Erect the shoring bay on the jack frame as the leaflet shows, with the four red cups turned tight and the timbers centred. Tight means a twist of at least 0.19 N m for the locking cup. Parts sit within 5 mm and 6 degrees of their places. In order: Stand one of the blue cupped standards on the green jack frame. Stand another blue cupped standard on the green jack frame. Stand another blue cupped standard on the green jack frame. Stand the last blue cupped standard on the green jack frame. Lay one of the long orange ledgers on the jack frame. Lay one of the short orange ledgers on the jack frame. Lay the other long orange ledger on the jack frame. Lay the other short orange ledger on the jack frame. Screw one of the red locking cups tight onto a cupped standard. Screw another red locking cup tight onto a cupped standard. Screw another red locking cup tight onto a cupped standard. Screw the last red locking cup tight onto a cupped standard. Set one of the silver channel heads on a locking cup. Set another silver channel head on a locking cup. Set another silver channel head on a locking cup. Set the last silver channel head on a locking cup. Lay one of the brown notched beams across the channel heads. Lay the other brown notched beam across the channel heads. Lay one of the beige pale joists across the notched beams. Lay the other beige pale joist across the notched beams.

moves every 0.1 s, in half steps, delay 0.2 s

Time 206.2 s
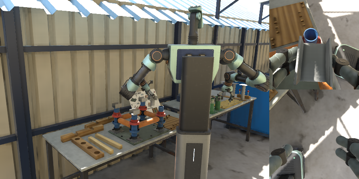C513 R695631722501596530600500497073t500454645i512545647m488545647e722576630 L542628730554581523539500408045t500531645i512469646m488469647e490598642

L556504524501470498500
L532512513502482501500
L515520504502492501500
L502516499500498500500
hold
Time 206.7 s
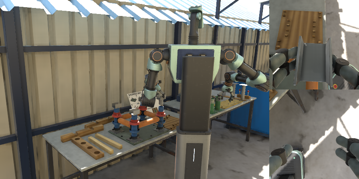C513 R695631722501596530600500497073t500454645i512545647m488545647e722576630 L559629739545580539565500424045t500532645i512469646m488469647e525612642

hold
L499496498
hold
L499500498
L498504499
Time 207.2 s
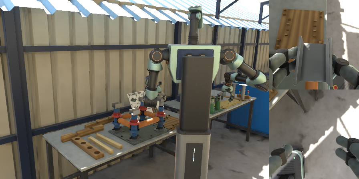C513 R695631722501596530600500497073t500454645i512545647m488545647e722576630 L560632739545580540566500425045t500532645i512469646m488469647e528612641

L496508499500498500500
L497510497
L499512496
L499514498
L499510498
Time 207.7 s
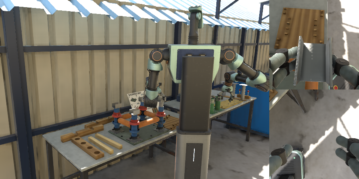C513 R695631722501596530600500497073t500454645i512545647m488545647e722576630 L559635739545580540567500425045t500532645i512469646m488469647e528612641

hold
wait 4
L497496497
hold
hold
L499512496
